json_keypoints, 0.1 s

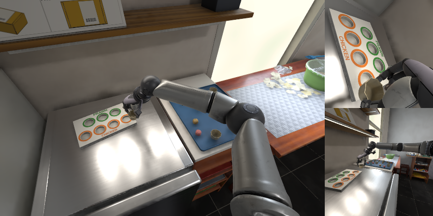R 592 -87 81, 0 0 -100, 79 62 0, 23, tips 13 14 104, 13 63 105, 5 37 58, -9 35 52. Base. Camera 126 -33 565, 65 -27 -71, -38 -92 0
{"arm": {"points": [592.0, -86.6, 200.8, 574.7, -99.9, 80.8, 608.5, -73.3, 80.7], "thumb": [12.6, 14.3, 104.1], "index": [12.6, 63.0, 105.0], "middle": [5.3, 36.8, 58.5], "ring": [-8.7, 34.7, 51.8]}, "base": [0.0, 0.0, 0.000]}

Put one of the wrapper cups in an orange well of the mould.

{"arm": {"points": [593.3, -13.6, 201.0, 582.1, -21.8, 81.0, 604.1, -4.3, 81.0], "thumb": [12.6, 17.6, 104.1], "index": [13.0, 60.1, 105.4], "middle": [5.2, 36.8, 58.4], "ring": [-8.7, 34.2, 52.1]}, "base": [-0.1, 0.0, 0.000]}
